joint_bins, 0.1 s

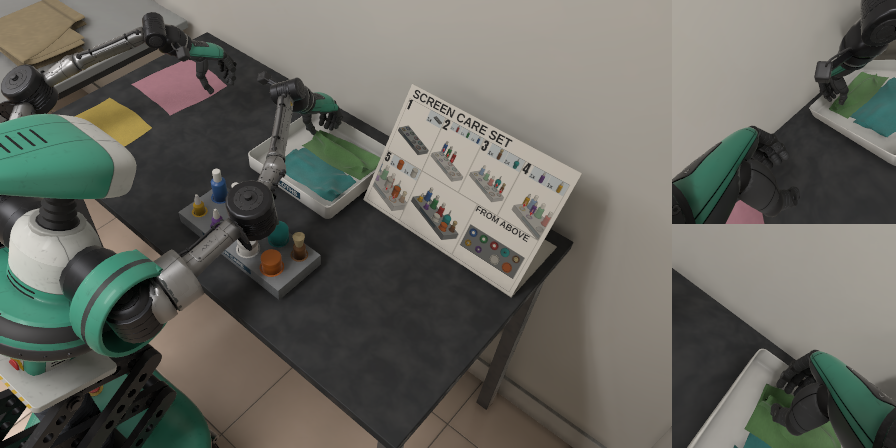R joints 122 11 -86 44 67 -66 40, 819 -82 54, 8 2 -100, 100 -5 8, 22, tips 15 29 124, 21 65 126, 4 65 126, -13 66 122, -28 68 109. L joints 129 43 -82 83 85 -68 27, 705 146 145, 8 -12 -99, -95 29 -11, 40, tips 14 -19 124, 21 -74 126, 4 -74 125, -13 -75 122, -28 -76 109. Torso joints 61. Base. Camera -159 -912 1124, 52 41 -75, 62 -78 1

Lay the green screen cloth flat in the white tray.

127 128 128 129 127 129 129 58 128 128 128 128 128 128 128 128 128 128 128 128 128 128 128 128 128 128 128 128 128 128 105 128 128 128 128 128 128 128 128 128 128 128 128 128 128 128 128 128 128 128
